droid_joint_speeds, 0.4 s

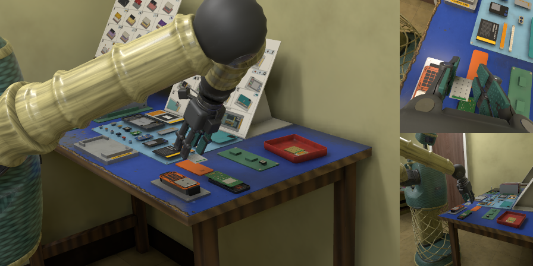R joints 120 34 57 120 133 41 -48, 575 47 80, -18 51 -84, 96 28 -4, 37. Torso joints 512. Base. Camera 60 -1441 645, 32 89 -32, 93 -36 -6

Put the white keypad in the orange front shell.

[0.05, 0.15, -0.06, 0.35, -0.10, -0.16, 0.15, 0.71, 0.000, 0.000, 0.000, 0.000]
